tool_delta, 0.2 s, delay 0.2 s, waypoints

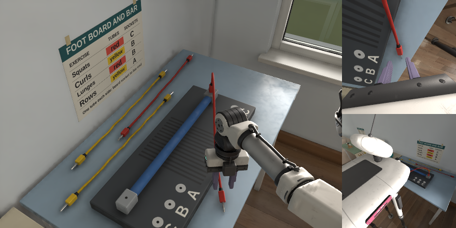R 151 769 532, 1 99 -14, 100 1 8, 36. Base. Camera 855, 0 68 73, 100 0 0

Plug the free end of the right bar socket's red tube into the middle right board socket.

R503501515500500502500 B499500500
